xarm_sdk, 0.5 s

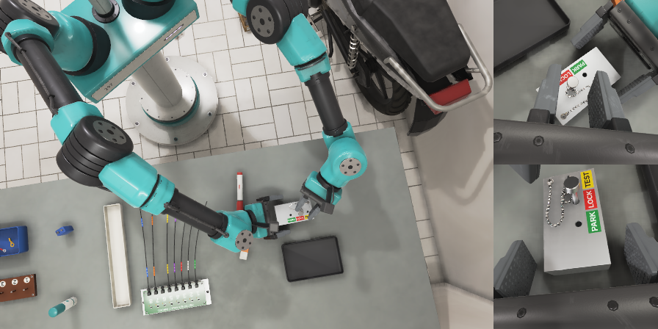R 840 -35 27, 46 74 -49, 85 -53 0, 94. L 871 26 90, 19 -79 -59, -97 -23 0, 31. Camera 748 -84 940, -10 9 -99, 68 74 0
right.set_servo_cartesian([840.2, -35.0, 26.9, -180.0, -60.8, 58.1])
right.set_gripper_position(849)
left.set_servo_cartesian([871.4, 25.5, 89.5, -179.6, -54.0, -77.1])
left.set_gripper_position(281)

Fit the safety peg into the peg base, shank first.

right.set_servo_cartesian([822.0, -63.8, 97.7, -179.9, -60.8, 58.0])
left.set_servo_cartesian([859.8, 73.2, 138.2, -179.5, -54.0, -77.4])
left.set_gripper_position(633)
